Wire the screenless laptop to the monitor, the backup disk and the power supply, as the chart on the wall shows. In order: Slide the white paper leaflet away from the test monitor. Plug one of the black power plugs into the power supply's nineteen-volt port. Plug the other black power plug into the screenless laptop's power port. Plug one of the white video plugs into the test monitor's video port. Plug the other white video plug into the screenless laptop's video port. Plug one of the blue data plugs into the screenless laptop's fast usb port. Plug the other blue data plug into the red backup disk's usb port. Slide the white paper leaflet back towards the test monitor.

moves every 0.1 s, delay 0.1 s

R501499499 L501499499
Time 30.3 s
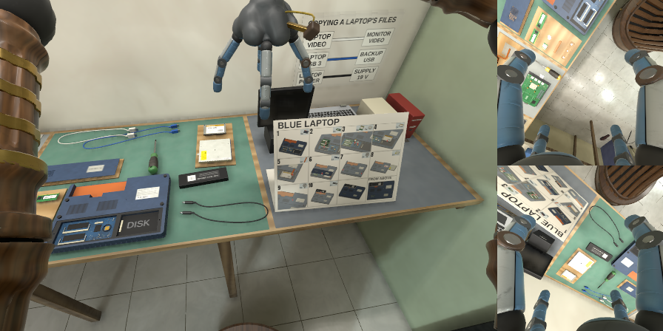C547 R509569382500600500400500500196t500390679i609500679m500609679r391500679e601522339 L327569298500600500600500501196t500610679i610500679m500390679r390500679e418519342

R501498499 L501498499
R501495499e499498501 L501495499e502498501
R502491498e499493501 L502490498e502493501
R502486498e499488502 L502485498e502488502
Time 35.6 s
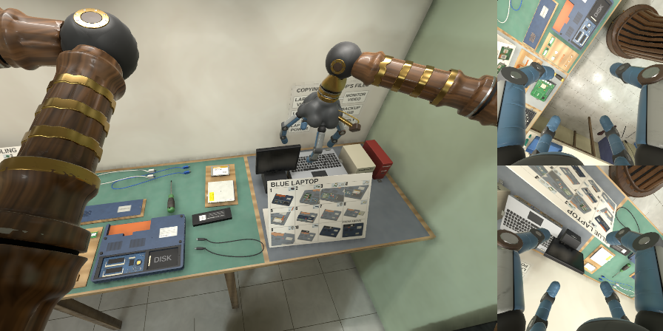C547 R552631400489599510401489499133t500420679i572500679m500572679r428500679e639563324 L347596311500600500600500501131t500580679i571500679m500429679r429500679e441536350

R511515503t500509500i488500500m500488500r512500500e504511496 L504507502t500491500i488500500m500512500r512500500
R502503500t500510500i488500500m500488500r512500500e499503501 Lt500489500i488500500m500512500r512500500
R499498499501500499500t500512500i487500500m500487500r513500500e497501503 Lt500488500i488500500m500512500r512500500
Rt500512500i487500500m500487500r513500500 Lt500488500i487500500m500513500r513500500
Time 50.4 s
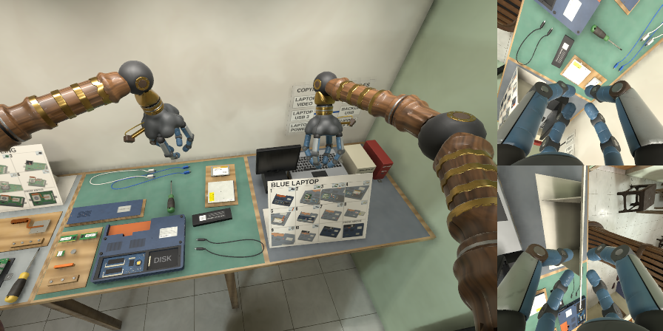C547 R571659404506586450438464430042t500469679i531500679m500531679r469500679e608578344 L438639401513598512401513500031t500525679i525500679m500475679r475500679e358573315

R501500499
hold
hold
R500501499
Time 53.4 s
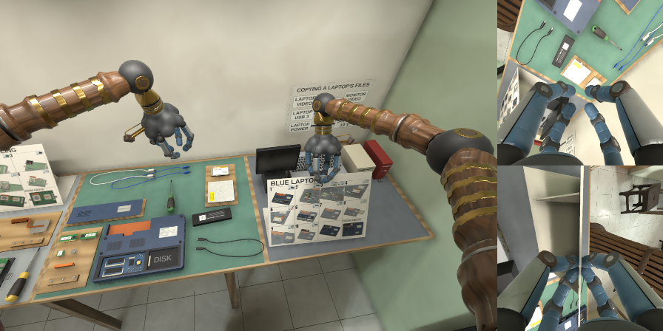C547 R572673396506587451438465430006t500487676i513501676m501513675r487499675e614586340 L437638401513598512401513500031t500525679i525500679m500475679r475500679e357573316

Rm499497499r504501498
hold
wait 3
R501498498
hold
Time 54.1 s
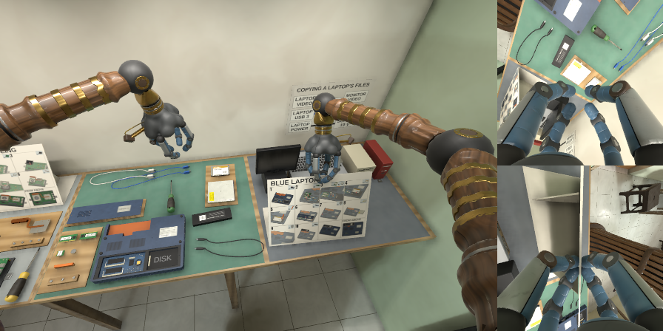C547 R572673396506587451438465430007t500486676i513501676m501513676r487499676e614585340 L437638401513598512401513500031t500525679i525500679m500475679r475500679e357573316

Ri497498498
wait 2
R501499493r505502497
R502499486t500503498m498497498
R504499479i496498498
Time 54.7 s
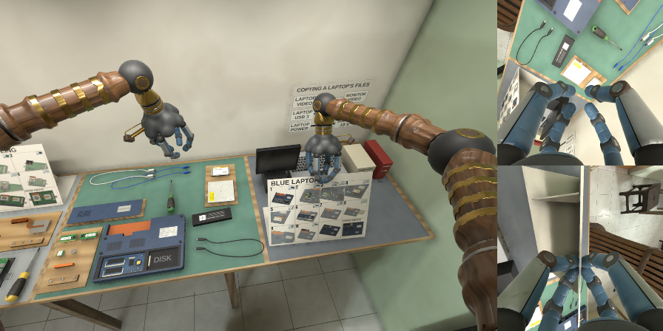C547 R572673395506587451438465430007t500486676i513500676m501513676r487499676e615585339 L437638401513598512401513500031t500525679i525500679m500475679r475500679e357573315

R505500475e515500491
R505500473t500504498i494498497m498495497r507502496
R505499474499500500500i496498498m498497498r505502497
R505500474t500503499i497498499m498498499r504502498
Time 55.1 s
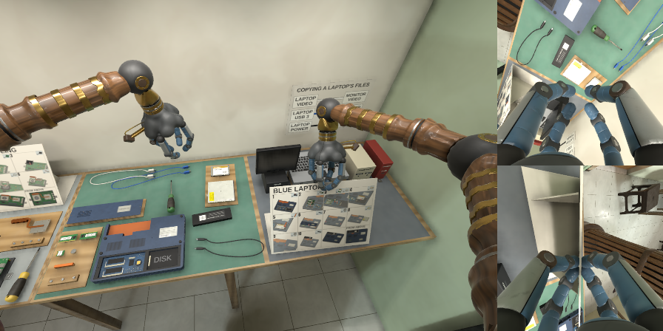C547 R574673385507587451438465430007t500487676i513500676m501513675r488499675e624585334 L437638401513598512401513500031t500525679i525500679m500475679r475500679e357573316

R504500475
R503500479t500504498i495498498m498496498r506502497e509500493
R503499484t500503498i497498498m498497499r505501497
R502499491
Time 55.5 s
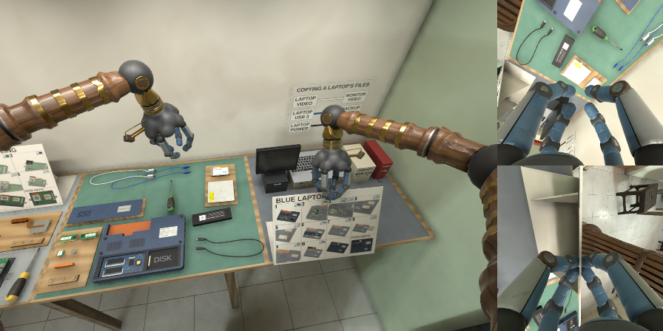C547 R575673375507587451438465430007t500487676i513500676m500513676r487499676e631585328 L437638402513598512401513500031t500525679i525500679m500475679r475500679e357573316

R500500496
hold
hold
R499499499500499500500t500502499i498499499m499498499r503501499
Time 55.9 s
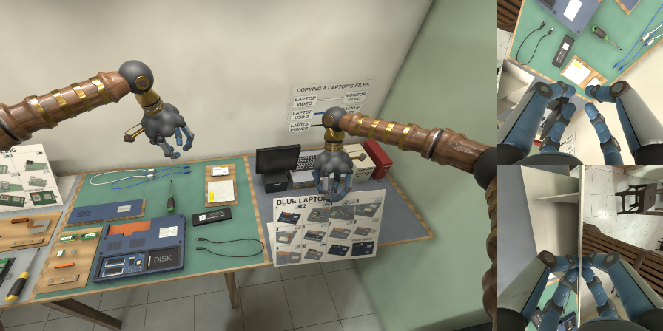C547 R576673373507587450438465430007t500487676i513500676m501513676r488499675e632585327 L437638402512598512401513500031t500525679i525500679m500475679r475500679e357573316

R500499500t500501500i500501500m500501500r500501500
R500499501t500499500i501500500r499500500
R499499502t500498500i502500500m500502500r498500500
R499499503t500497500i502499500m500502500r498500500
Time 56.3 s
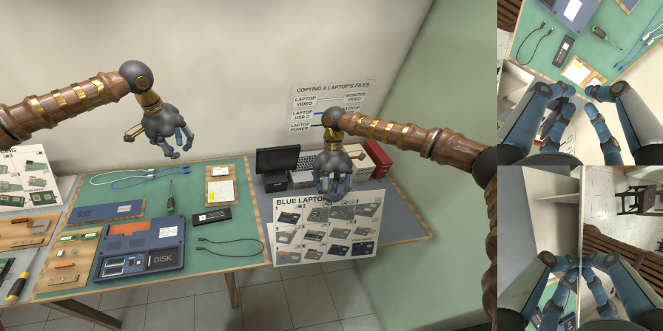C547 R576673374507586450438465430008t500486677i514501676m501514676r486499676e632585328 L437638402512598512401513500031t500525679i525500679m500475679r475500679e357573316

R500499503t500497500i503499500m500503500r497500500
Rt500491501i509500501m499510501r489501501
R500500500t500490502i511500502m499511502r489501502
R500500500r491501502
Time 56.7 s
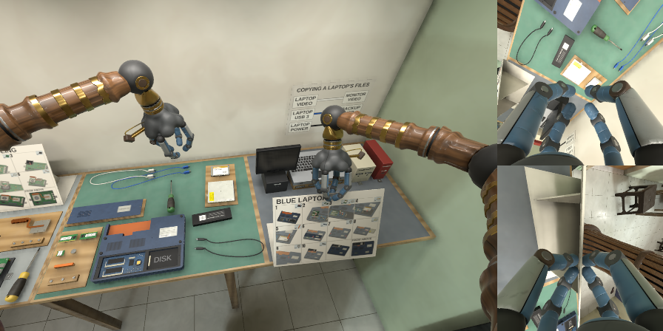C547 R575673375507586450438465430017t500481677i518500676m501518676r482499676e631585328 L437638402512598512401513500031t500525679i525500679m500475679r475500679e357573316

Rt500496501m500505502r495501502
R500499499m500503501
Rt500499500i501500501r498500501
R500498499t500502501i499500501m500499501r501500501
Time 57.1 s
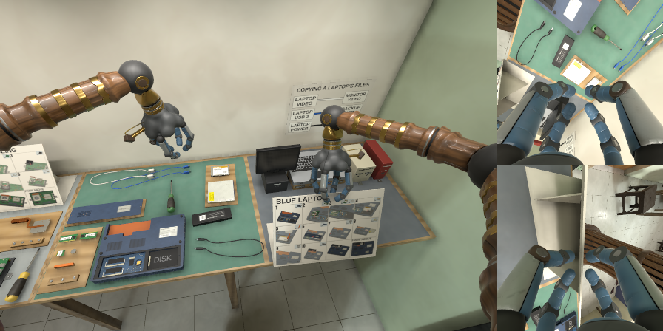C547 R575673376507586450438465430035t500473679i527500678m500527678r473500678e631585329 L437638402512598512401513500031t500525679i525500679m500475679r475500679e357573316

R500491503t500502499i498500499m500497499r503500499
R499483508t500506497i492500496m500491496r508500496e492489509
R497475513t500501500i499500500m500499500r501500500e487474515
R492471517t500499501e482472518
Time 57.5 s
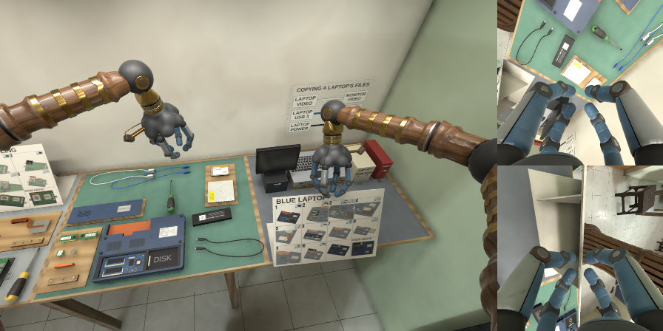C547 R575668378507587450438465430026t500477677i523500677m500522677r477500677e630583330 L437638402512598512401512500031t500525679i525500679m500475679r475500679e357573316

R474483514503502500500e480486516
R456501509507503500500e477502516
R445515503508502499500e473511516
R441524499509503499500e471515516
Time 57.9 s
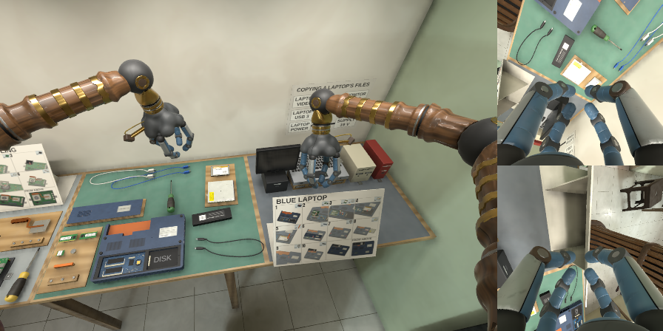C547 R561664384506589456436469429031t500475679i525500679m500525679r475500679e623575336 L437638402512598512401512500031t500525679i525500679m500475679r475500679e357573316

R439528498509503500500e472518513
R440528498510503501500e470525512
R440527498510503501500e468526511
R440528497509504501500e464521512
